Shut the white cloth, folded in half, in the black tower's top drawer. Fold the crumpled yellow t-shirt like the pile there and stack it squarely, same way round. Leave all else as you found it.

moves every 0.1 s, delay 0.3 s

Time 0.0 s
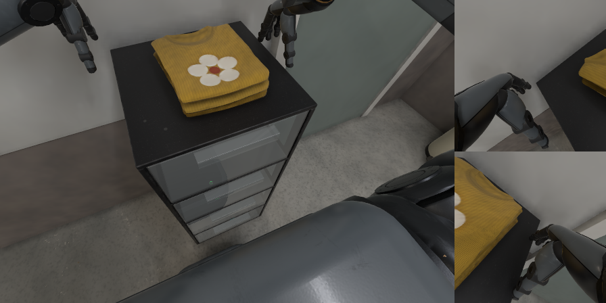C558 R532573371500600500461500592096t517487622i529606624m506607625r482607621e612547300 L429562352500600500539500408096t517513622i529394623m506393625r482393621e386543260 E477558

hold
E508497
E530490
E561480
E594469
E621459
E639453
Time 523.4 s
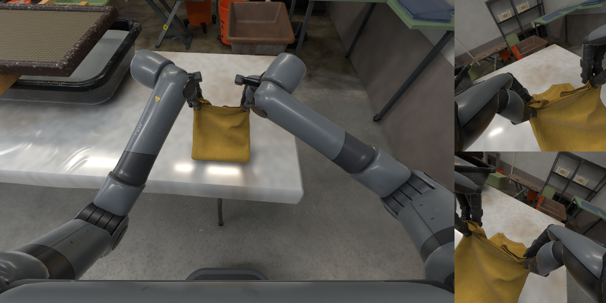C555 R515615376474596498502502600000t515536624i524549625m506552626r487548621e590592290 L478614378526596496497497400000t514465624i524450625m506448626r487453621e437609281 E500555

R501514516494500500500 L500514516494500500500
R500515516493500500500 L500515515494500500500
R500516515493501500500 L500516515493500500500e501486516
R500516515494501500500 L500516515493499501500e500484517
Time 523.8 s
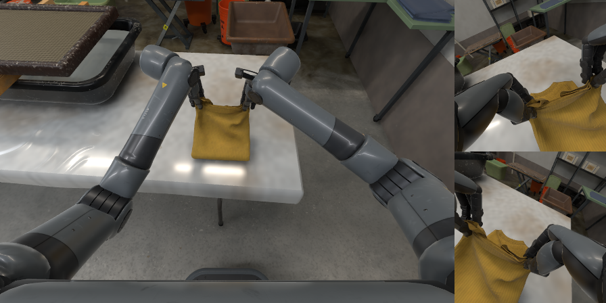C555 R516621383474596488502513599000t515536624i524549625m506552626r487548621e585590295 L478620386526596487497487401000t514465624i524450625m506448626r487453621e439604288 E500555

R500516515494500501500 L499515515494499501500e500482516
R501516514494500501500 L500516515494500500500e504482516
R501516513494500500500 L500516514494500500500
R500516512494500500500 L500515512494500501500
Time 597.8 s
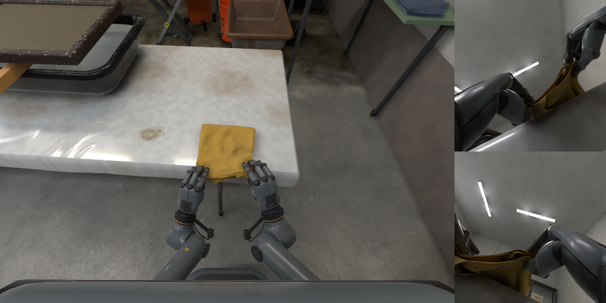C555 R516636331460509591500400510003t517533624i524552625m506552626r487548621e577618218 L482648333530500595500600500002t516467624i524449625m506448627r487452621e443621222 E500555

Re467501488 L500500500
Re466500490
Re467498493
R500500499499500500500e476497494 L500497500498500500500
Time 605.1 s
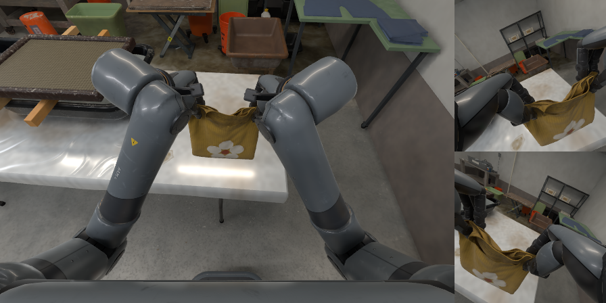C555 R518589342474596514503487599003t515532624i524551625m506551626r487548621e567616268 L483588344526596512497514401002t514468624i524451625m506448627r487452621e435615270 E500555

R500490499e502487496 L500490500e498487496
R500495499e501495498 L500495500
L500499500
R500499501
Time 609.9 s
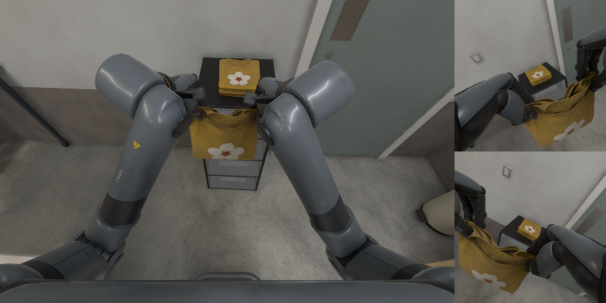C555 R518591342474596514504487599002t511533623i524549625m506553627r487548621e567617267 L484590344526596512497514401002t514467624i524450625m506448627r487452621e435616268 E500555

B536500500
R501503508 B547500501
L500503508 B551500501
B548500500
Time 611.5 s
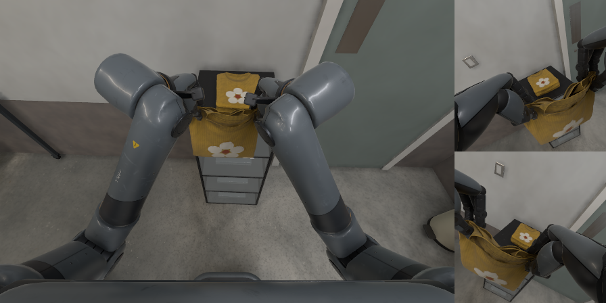C555 R518591342474596514503487599002t511533623i524549625m506553627r487548621e568617266 L484590344526596512497513401002t514467624i524450625m506448627r487452621e435616268 E500555

hold
hold
hold
hold
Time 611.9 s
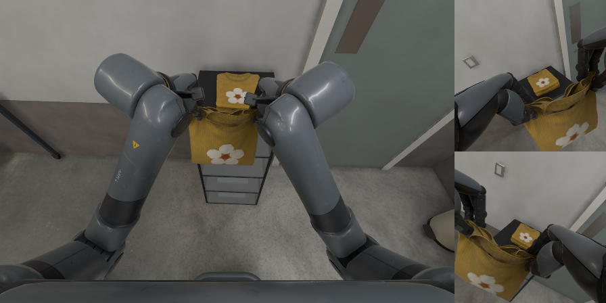C555 R518591342474596514503486599002t511533623i524549625m506553627r487548621e568617266 L483590344526596512497514401002t514467624i524450625m506448627r487452621e435616268 E500555

hold
hold
hold
hold
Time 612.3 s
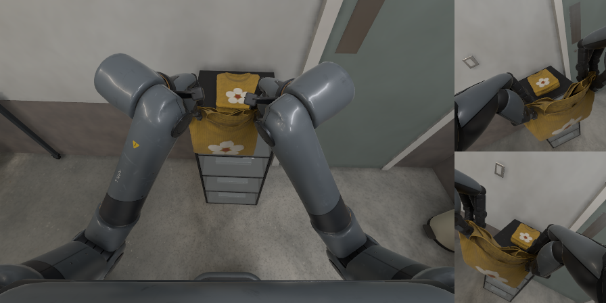C555 R518591342474596514503486599002t511533623i524549625m506553627r487548621e568617267 L483590345526596513497514401002t514467624i524450625m506448627r487452621e435616269 E500555

hold
hold
hold
hold
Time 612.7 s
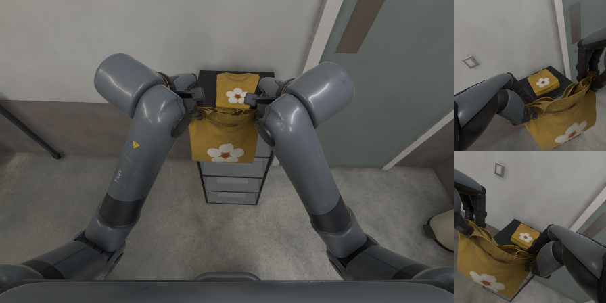C555 R518591342474596514503486599002t511533623i524549625m506553627r487548621e568617266 L483590345526596512497514401002t514467624i524450625m506448627r487452621e435616268 E500555

hold
hold
hold
hold
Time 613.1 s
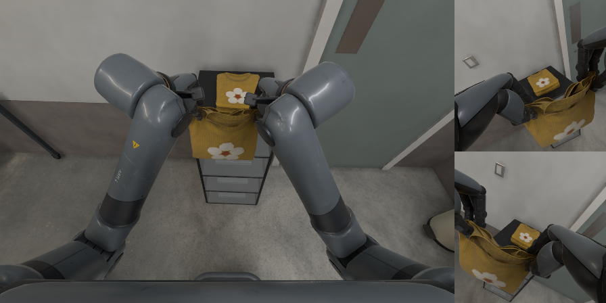C555 R518591342474596514503486599002t511533623i524549625m506553627r487548621e568617266 L483590345526596512497514401002t514467624i524450625m506448627r487452621e435616268 E500555

hold
hold
hold
hold
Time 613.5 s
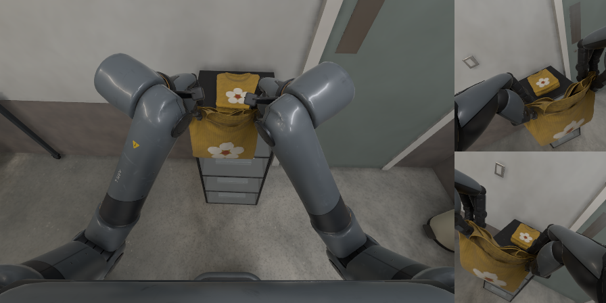C555 R518591342474596514503486599002t511533623i524549625m506553627r487548621e568617266 L483590345526596512497514401002t514467624i524450625m506448627r487452621e435616268 E500555

hold
hold
hold
hold
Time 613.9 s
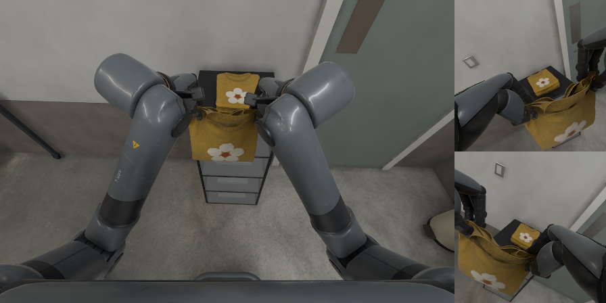C555 R518591342474596514503486599002t511533623i524549625m506553627r487548621e568617266 L483590345526596512497514401002t514467624i524450625m506448627r487452621e435616268 E500555

hold
hold
hold
hold
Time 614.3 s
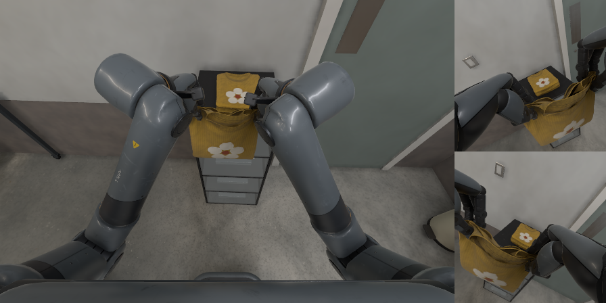C555 R518591342474596514503486599002t511533623i524549625m506553627r487548621e568617266 L483590345526596512497514401002t514467624i524450625m506448627r487452621e435616268 E500555

hold
hold
hold
hold
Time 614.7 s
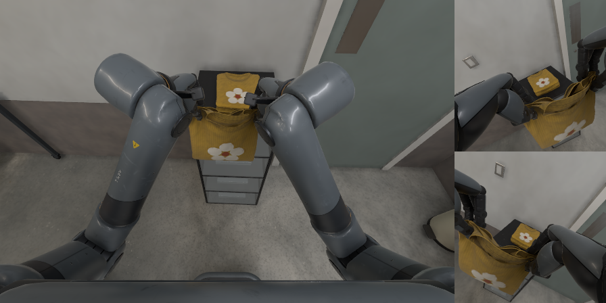C555 R518591342474596514503486599002t511533623i524549625m506553627r487548621e568617266 L483590345526596512497514401002t514467624i524450625m506448627r487452621e435616268 E500555

hold
hold
hold
hold
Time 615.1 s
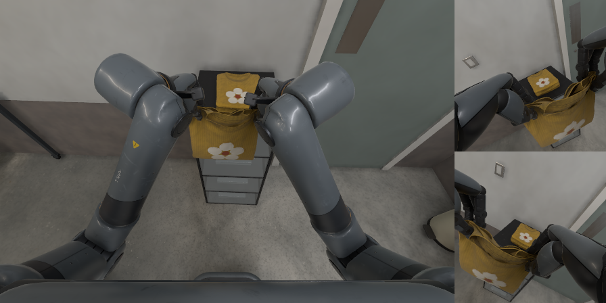C555 R518591342474596514503486599002t511533623i524549625m506553627r487548621e568617266 L483590345526596512497514401002t514467624i524450625m506448627r487452621e435616268 E500555

B505500499
B515500498
B528500496
B540500494
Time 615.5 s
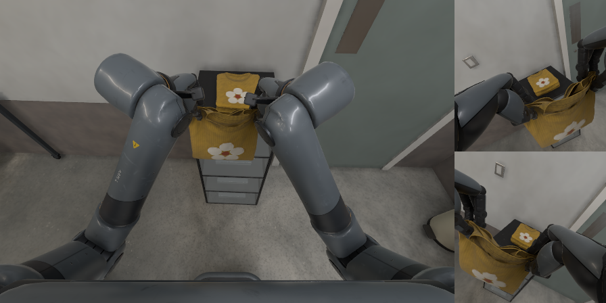C555 R518590342474596514503486599002t511533623i524549625m506553627r487548621e568617267 L483589345526596513497514401002t514467624i524450625m506448627r487452621e435616269 E500555

B550500492
B557499490
B561499489
B563499490
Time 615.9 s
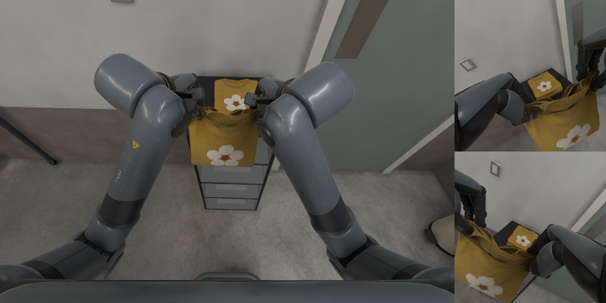C555 R518590342474596514503486599002t511533623i524549625m506553627r487548621e568617267 L484589345526596513498514401002t515467624i524450625m506448627r487452621e435616269 E500555

B562500492
B558499492
B551499492
B543500493
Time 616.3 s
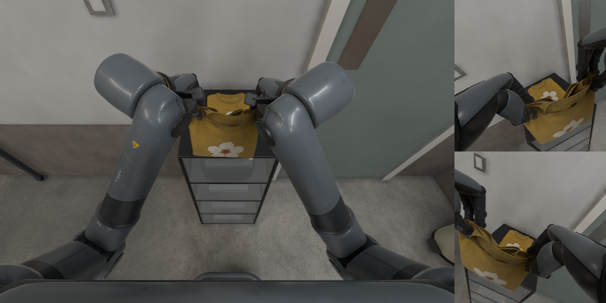C555 R518591342474596514503486599002t511533623i524549625m506553627r487548621e567617266 L483590345526596512497514401002t515467624i524450625m506448627r487452621e435616268 E500555

B532500497
B520500497
hold
hold
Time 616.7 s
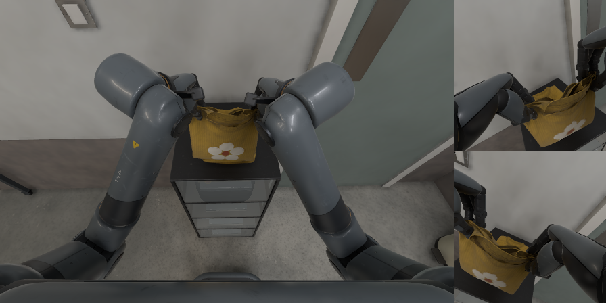C555 R518591342474596513503487599002t511533623i524549625m506553627r487548621e567617263 L483590344526596512497513401002t515467624i524450625m506448627r487452621e435615265 E500555

B500500500
hold
hold
hold
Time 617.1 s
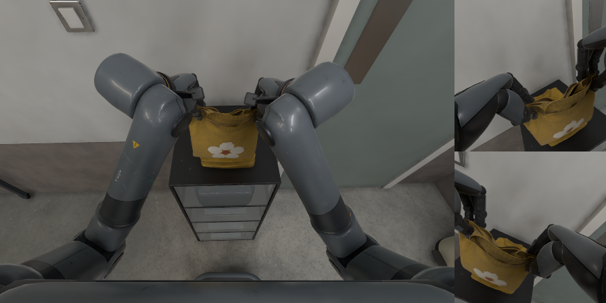C555 R518590342474596514503486599002t511533623i524549625m506553627r487548621e568617267 L484589345526596513497514401002t515467624i524450625m506448627r487452621e435616269 E500555

hold
hold
hold
hold
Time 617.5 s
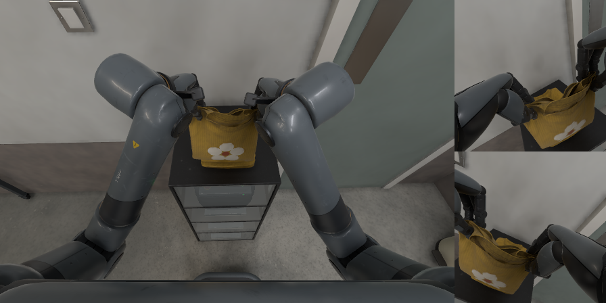C555 R518591342474596514503487599002t511533623i524549625m506553627r487548621e568617266 L484590344526596512497513401002t515467624i524450625m506448627r487452621e435616268 E500555

hold
hold
hold
hold
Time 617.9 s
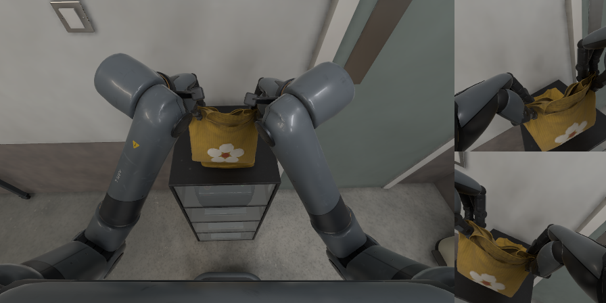C555 R518591342474596514503486599002t511533623i524549625m506553627r487548621e568617266 L483590345526596512497514401002t515467624i524450625m506448627r487452621e435616268 E500555

hold
hold
hold
hold
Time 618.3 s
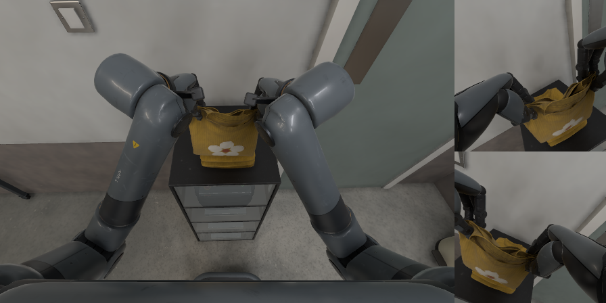C555 R518591342474596514503486599002t511533623i524549625m506553627r487548621e568617267 L483590345526596513497514401002t515467624i524450625m506448627r487452621e435616269 E500555

hold
hold
hold
hold
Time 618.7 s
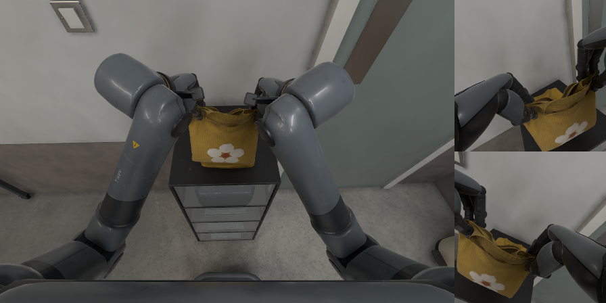C555 R518591342474596514503486599002t511533623i524549625m506553627r487548621e568617266 L483590345526596512497514401002t515467624i524450625m506448627r487452621e435616268 E500555

hold
hold
hold
hold
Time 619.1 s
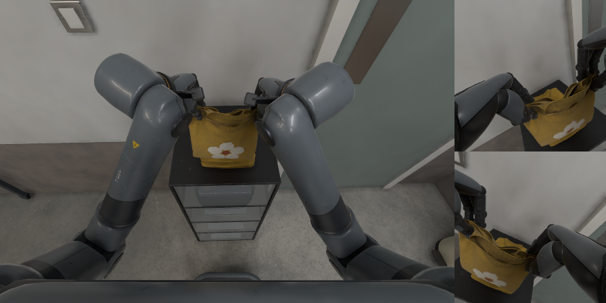C555 R518591342474596514503486599002t511533623i524549625m506553627r487548621e568617266 L483590345526596512497514401002t515467624i524450625m506448627r487452621e435616268 E500555

hold
hold
hold
hold
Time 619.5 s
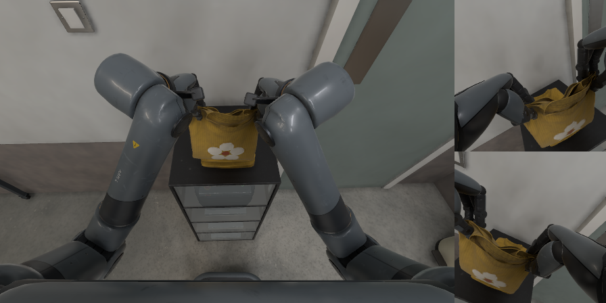C555 R518591342474596514503486599002t511533623i524549625m506553627r487548621e568617266 L483590345526596512497514401002t515467624i524450625m506448627r487452621e435616268 E500555

hold
hold
hold
hold
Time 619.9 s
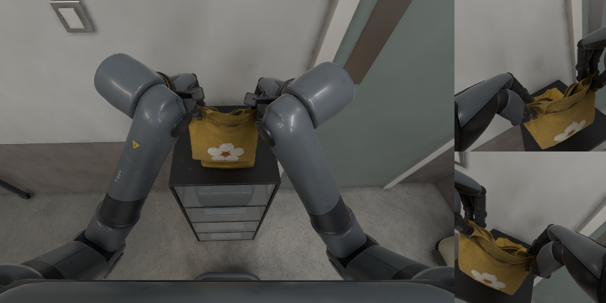C555 R518591342474596514503486599002t511533623i524549625m506553627r487548621e568617266 L483590345526596512497514401002t515467624i524450625m506448627r487452621e435616268 E500555

hold
hold
hold
hold
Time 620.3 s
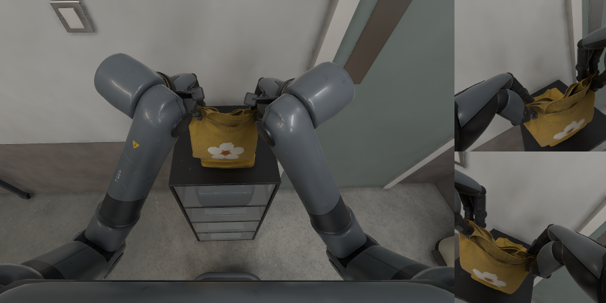C555 R518591342474596514503486599002t511533623i524549625m506553627r487548621e568617266 L483590345526596512497514401002t515467624i524450625m506448627r487452621e435616268 E500555

hold
hold
hold
hold
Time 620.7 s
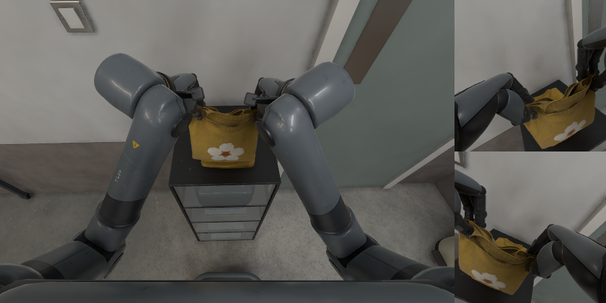C555 R518591342474596514503486599002t511533623i524549625m506553627r487548621e568617266 L483590345526596512497514401002t515467624i524450625m506448627r487452621e435616268 E500555

hold
hold
hold
hold
hold
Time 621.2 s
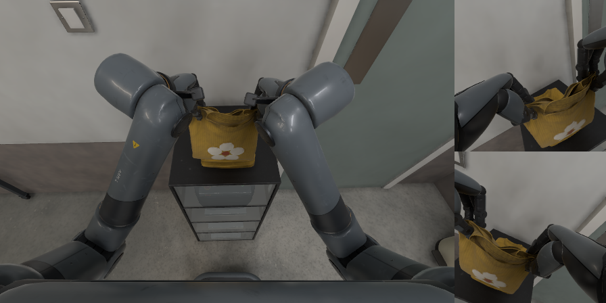C555 R518591342474596514503486599002t511533623i524549625m506553627r487548621e568617266 L483590345526596512497514401002t515467624i524450625m506448627r487452621e435616268 E500555

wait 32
R501500501499499500500 L500501500
R502501502 L501503500499499500500
R502502503499498500500 L502505501498498500500
R503503505498498500500 L502506501498497500500
R503503506498497500500 L502506502498497500500
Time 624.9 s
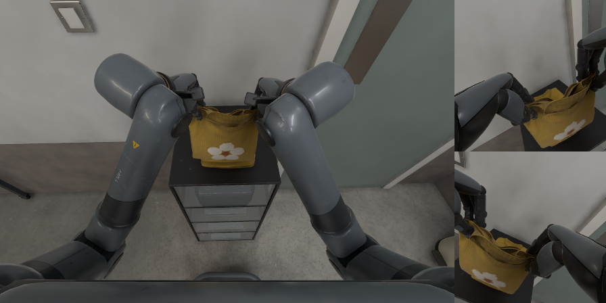C555 R518591342474596513502487599002t511533623i524549625m506553627r487548621e568617267 L484590345526596513497514401002t515467624i524450625m506448627r487452621e435616268 E500555

R502504506498496500500 L502507502498497500500
R502505506498497500500 L502508502498497500500
R502505507497497500500 L501508503497497500500
R501505507497498500500e503497506 L500507504496498500500e499498503
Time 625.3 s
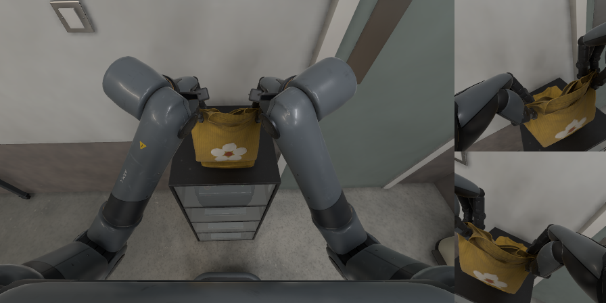C555 R519592344474596509498490599002t511533623i524549625m506553627r487548621e568616268 L484593345526596510502510401002t515467624i524450625m506448627r487452621e436616268 E500555

R499506506496499500500e506496507 L500507505496500500500e494497506
R499507507496500500500e508495508 L499507506496500500500e492496507
R500506507496500500500e507495508 L499506507496500500500e493495507
R500506507496500500500e503496507 L499506508496500500500e497496506
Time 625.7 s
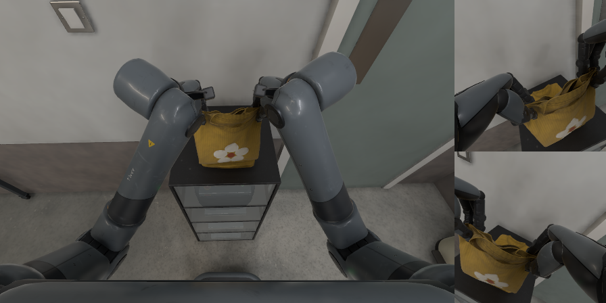C555 R520595347474596504494494600002t511533623i524549625m506553627r487548621e569615270 L485596347525596507506505400002t514467624i524450625m506448627r487452621e435615269 E500555

R500506508496500500500 L500506508496500499500
R500506509496500500500 L500506509496500499500
R499506510496500500500 L500505510496500500500
R499505511496500500500 L499505511497500500500
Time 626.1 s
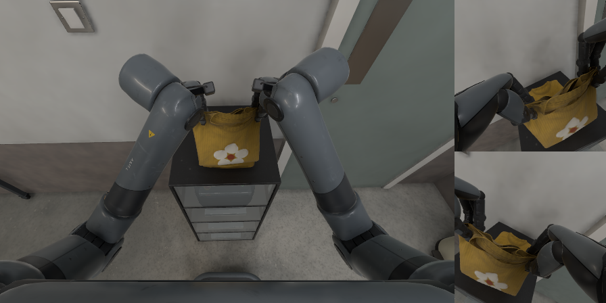C555 R519598350474597498494501600002t511533623i524549625m506553627r487548621e571613273 L484599350526597501506499400002t514467624i524450625m506448627r487452621e434614272 E500555

R499505512496500500500 L499505511497500500500
R499505513497500500500 L499505512496500500500
R499505514497500500500 L499504513496500500500
R500505515496500500500 L500505514496500500500
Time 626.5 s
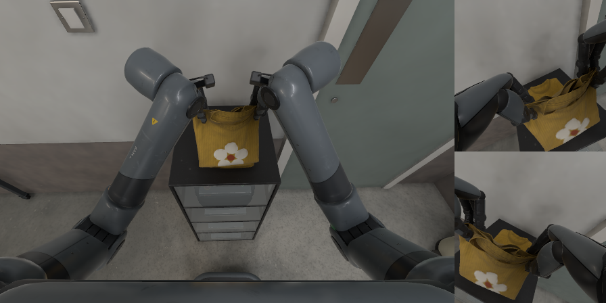C555 R519600354474596492494507600002t511533623i524549624m506553627r487548621e569611277 L484602354526596495506493400002t514467624i524450625m506448627r487452621e435612275 E500555

R500505515496500499500 L500506514496500500500
R499506514496500499500 L499506513497500500500
R499507513496500500500 L499506512497500500500
R499508513497500500500 L499507512496500499500
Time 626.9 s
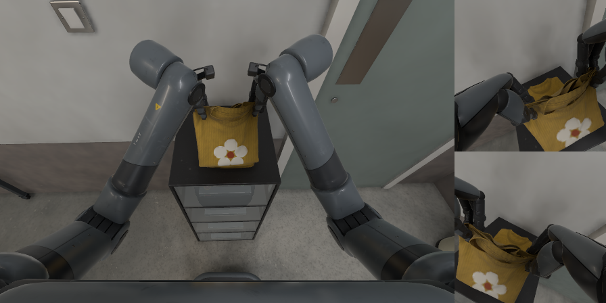C555 R519603361475596486494513599002t511533623i524549624m506553627r487548621e568608282 L484604360526596489506487401002t514467624i524450625m506448627r487452621e437610280 E500555

R499509513496500500500 L499508512496500499500
R499509513496500500500 L499509513496500500500
R500510513496501500500 L500510513496500500500e495491510
R500509511497500500500 L500509511496500500500e491491510
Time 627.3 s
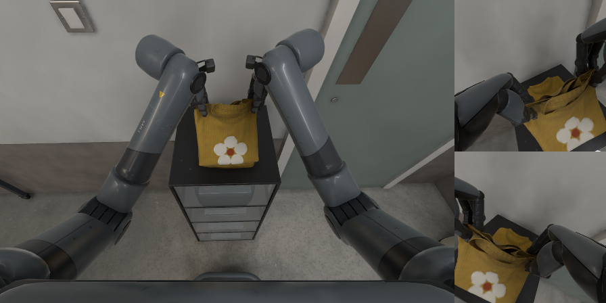C555 R518606367475595480494519598002t511533623i524549624m506553627r487548621e566606286 L484607365527595483505481402002t514467624i524450625m506448627r487452621e438608283 E500555

R499508509497500500500 L499508509497500500500e493492508
R499506507498500500500 L499506507498500500500e497495505
R500505506498500500500e504495505 L499504505
Re506496504 L500502502499500500500
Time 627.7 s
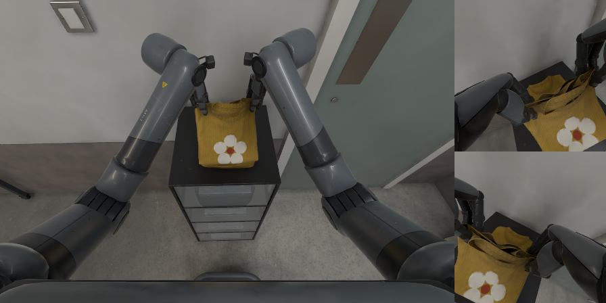C555 R518610371475594475494525597002t511533623i524549624m506553627r487548621e565603289 L484611370527593477505475403002t514467624i524450625m506448627r487452621e436604287 E500555

hold
hold
hold
hold
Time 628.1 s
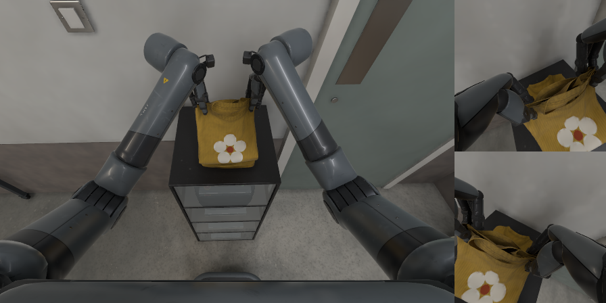C555 R518612374476593472494527596002t511533623i524549624m506553627r487548621e566602290 L483613372527593475505473404002t514467624i524450625m506448627r487452621e436603288 E500555

R500500500
hold
hold
R500501501 L500501501
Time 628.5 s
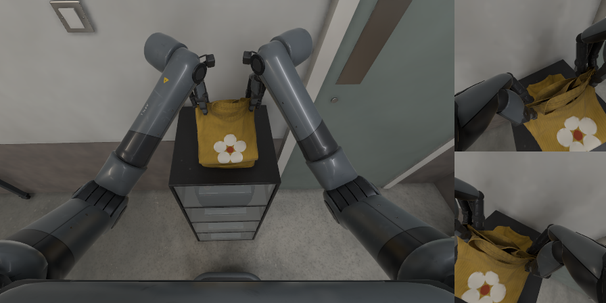C555 R518612374475593472494527596002t511533623i524549624m506553627r487548621e566602290 L483613372527593475505473404002t514467624i524450625m506448627r487452621e436603288 E500555

R500502503499500500500 L500502503499500500500
R499504505498500500500 L500504505
R500506507498500500500 L500505507498500500500
R500507508498500500500 L499506508
R499507509498500500500 L499506508498500499500
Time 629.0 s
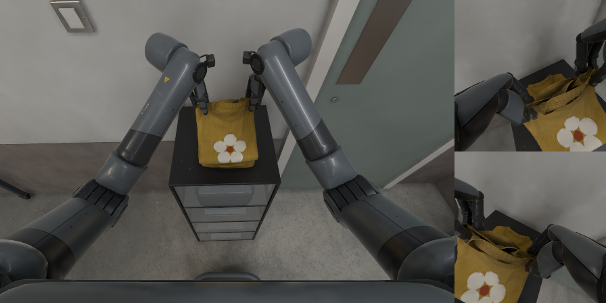C555 R518613375475593471495528596002t511533623i524549624m506553627r487548621e566601291 L483614373527593474505472404002t514467624i524450625m506448627r487452621e436603289 E500555

R499507509498500500500 L499507508497500499500
R500508508498500500500 L500507508
R500508508498500500500 L500508508498500500500
R499508508497500500500 L500508508498500500500
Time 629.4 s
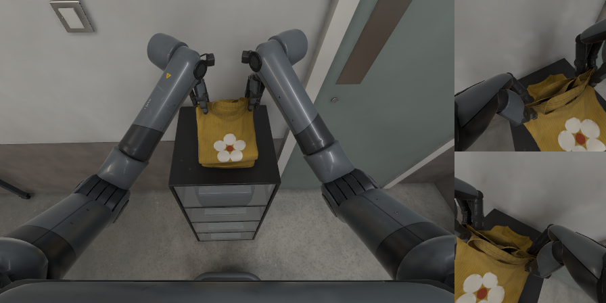C555 R518616378476592468494531595002t511533623i524549624m506553627r487548621e565599293 L483616376528592471505469405002t514467624i524450625m506448627r487452621e437601291 E500555

R499508508 L499507508498500500500
R500509508498500499500 L499508508498500500500
R500509507498500499500 L499508507498500500500
R499508507498500500500 L499508507498500500500
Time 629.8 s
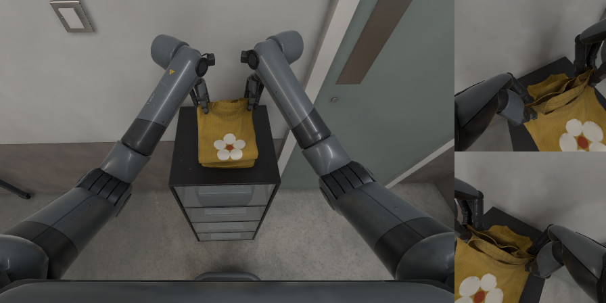C555 R518619382476590465494535594002t511533623i524549624m506553627r487548621e563597296 L483620380528591468505465406002t514467624i524450625m506448627r487452621e438599293 E500555

R499509507498500500500 L500508507498500500500
R500509507498500500500e501492506 L500508507498500500500
R500509507e503492506 L500509506498500500500
R500509507499501500500e502492506 L500509506
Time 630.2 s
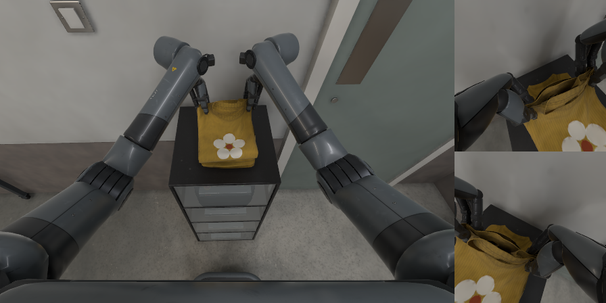C555 R517624385476589461495538592002t511533623i524549624m506553627r487548621e561593299 L483624383528589465505462408002t514467624i524450625m506448627r487452621e440596296 E500555

R499510506498500500500 L500509506499500500500
R500510506498500500500 L499509506498500500500
R499510506498500500500 L499509506498500500500
R499510506 L500510506498499500500
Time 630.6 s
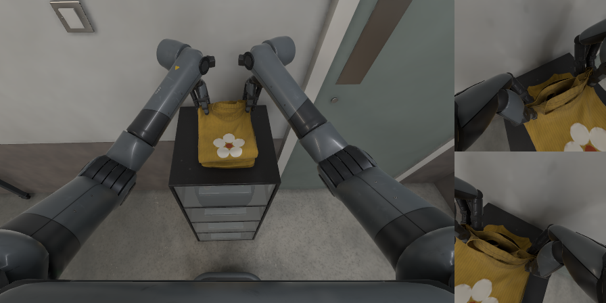C555 R517628388476588459495541591002t511533623i524549624m506553627r487548621e561589302 L482628386528588462505459409002t514467624i524450625m506448627r487452621e442594298 E500555

R499510506499500500500 L500510505
R500510505499500500500 L499509505499500500500e499493505
R500510505499500500500 L499509505e497493505
R499510504 L499509505499500500500e498493505
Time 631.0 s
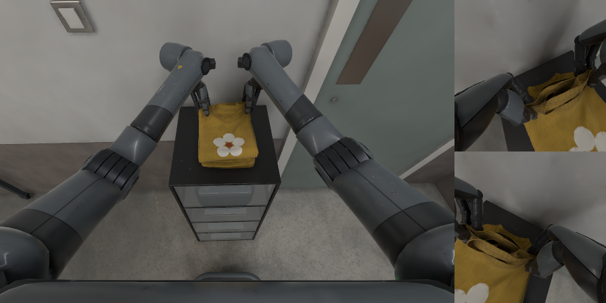C555 R517633391476587457495544590002t511533623i524549624m506553627r487548621e558586304 L482632388528587460505457410002t514467624i524450625m506448627r487452621e444592300 E500555

R499509504499500500500 L500509504
R500508503 L499508503
R500506503 L500506502500500500500
R500505501 L500504501
